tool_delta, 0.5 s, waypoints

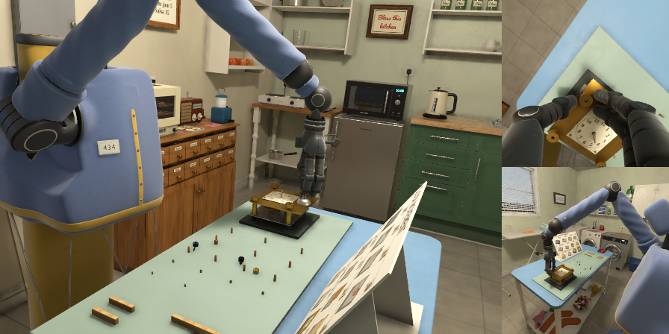R 195 365 1147, -1 100 0, 16 0 -99, 28, tips 0 -26 177, 15 24 177, -15 24 178. Base. Camera 472, 2 26 96, 100 -8 0

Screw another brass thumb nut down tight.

R499500503500500405491t500505500i500496500m500496500 B500500500
